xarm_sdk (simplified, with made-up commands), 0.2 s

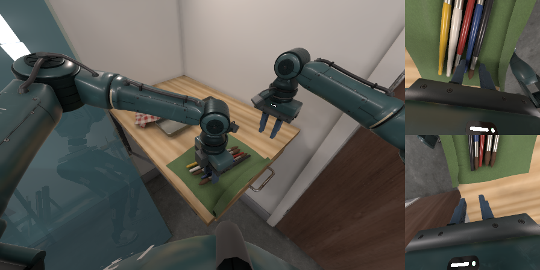R 526 -143 916, -1 0 -100, 64 77 0, 30. L 389 24 843, 0 0 -100, -77 -64 0, 31. Base. Head 8 42. Camera 112 12 1249, 74 10 -67, 14 -99 0
right.set_servo_cartesian([526.5, -143.4, 915.9, -179.8, -0.2, 140.3])
right.set_gripper_position(230)
left.set_servo_cartesian([388.7, 23.9, 843.0, 179.9, 0.3, -50.0])
left.set_gripper_position(239)
base.move(0.0, 0.0, 0.0)
head.move(7.9, 41.9)

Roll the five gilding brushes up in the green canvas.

right.set_servo_cartesian([526.2, -143.6, 915.7, -179.8, -0.2, 140.3])
left.set_gripper_position(213)
